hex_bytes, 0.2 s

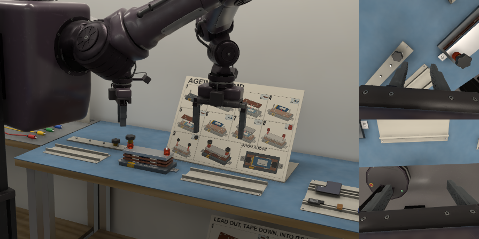R 115 346 1155, 0 100 0, 94 0 -34, 110. L -183 431 1520, 0 100 0, 27 0 -96, 44. Base. Camera 549, 1 27 96, 100 -4 0

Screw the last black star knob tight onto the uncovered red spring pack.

8008008008008008000007EB72282F7FE7FE31F991800800800
